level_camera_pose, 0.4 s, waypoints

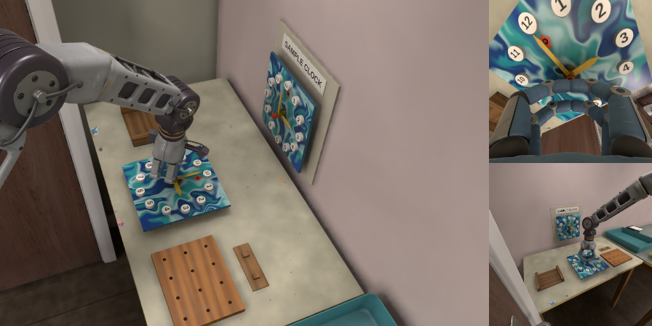R -132 857 753, -13 99 4, -22 1 -97, 0, tips 18 -5 127, 18 5 127, -18 6 131, -18 -6 131. Base. Camera 1723, 5 73 68, 100 -7 0
R467714438487599504478501403000t500500500i500500500m500500500r500500500 B500500500

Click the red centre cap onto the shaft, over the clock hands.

R467716438485599504478500403000t500508497i500486493m500483489r500517489
